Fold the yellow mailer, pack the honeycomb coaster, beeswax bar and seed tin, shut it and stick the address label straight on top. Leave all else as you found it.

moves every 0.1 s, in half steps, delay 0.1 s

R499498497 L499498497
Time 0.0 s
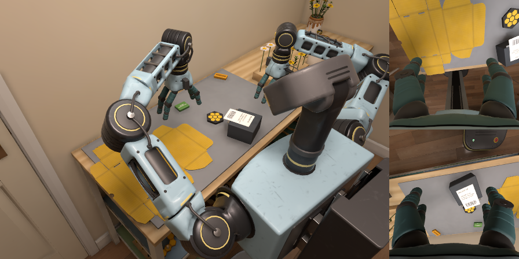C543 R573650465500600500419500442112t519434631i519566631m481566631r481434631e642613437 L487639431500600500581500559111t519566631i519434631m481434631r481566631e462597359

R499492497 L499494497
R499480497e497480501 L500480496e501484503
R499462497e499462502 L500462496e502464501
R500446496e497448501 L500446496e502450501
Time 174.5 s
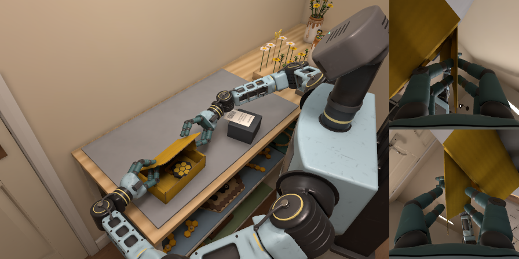C543 R495679431436522426563570466039t519472631i519527632m481528631r481473631e602644486 L463679400550508586443429540000t518509628i519494627m481493628r481509628e491655303

hold
R504496500497502501500t500497500i500504500m500502500r500496500
R525482513494512506500
R544466527491520506500m500503500
R539452529498526496500
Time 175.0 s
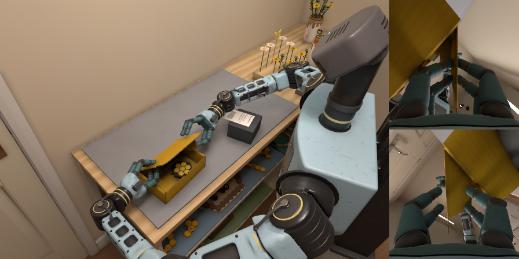C543 R496678432435521427562570464043t519470631i519530632m481529631r481470631e604644486 L463679400550508586443429541000t518509628i519494627m481493628r481509628e491655303

R521446520507526481500
R500446512515524469500
R489448507517522466500 Li500535467r500466475
R482446506518520464500
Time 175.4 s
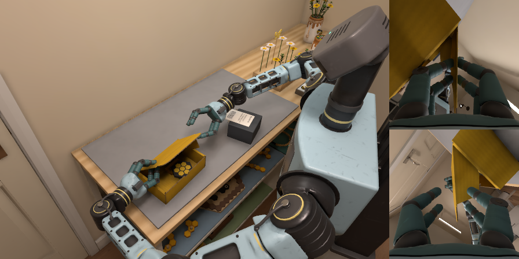C543 R501670436426529439562565457045t519470631i519531632m481531631r481469631e612632488 L463679400550508586443429540000t518509628i519494627m481493628r481509628e491655303

R479442503521522459500e462456512
R473442502526526455500
R462446493529530454500
R451450477527530453500
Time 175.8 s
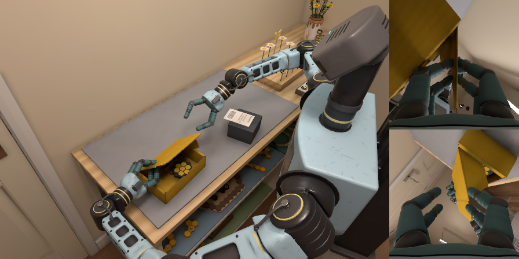C543 R497661437430553452572554456045t519469631i519531632m481531631r481469631e607624490 L463679400550508586443429541000t518509628i519494627m481493628r481509628e491655303

R440458453528530451500
R431464433528530451500
R424470418528528451500
R423474408528528451500e302438398
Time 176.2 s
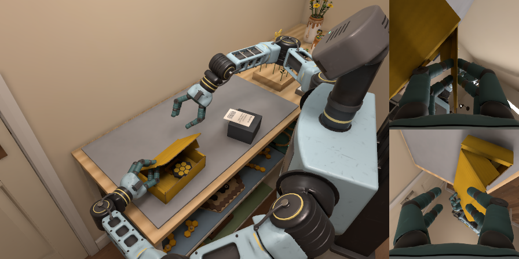C543 R487654431444579475577540451045t519469631i519531632m481531631r481469631e581620489 L463679400550508586443429541000t518509628i519494627m481493628r481509628e491655303

R424478403526528450500 Lt500479488i500535466
R422480402528526451500
R424482403525526452500
R431484410522524457500
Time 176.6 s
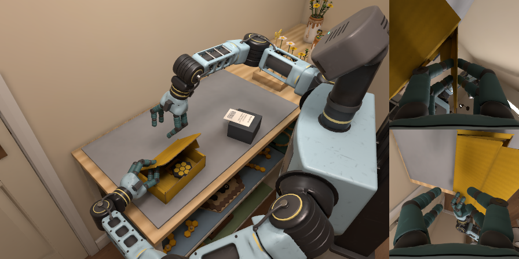C543 R473651416468595497578525443045t519469631i519531632m481531631r481469631e548609468 L463679400551508586443429541000t518509628i519494627m481493628r481509628e491655303

R459490437515516472500
hold
R501500491
hold
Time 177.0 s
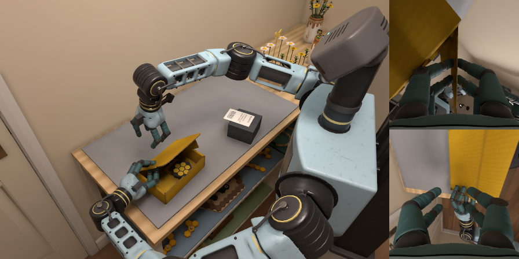C543 R464649404489599511576516437045t519469631i519531632m481531631r481469631e534605442 L463679399550508586443429540000t518509628i519494627m481493628r481509628e491655303

hold
R519516481
R537530464 L504502500i500535465r500466476
R547542454500498500500
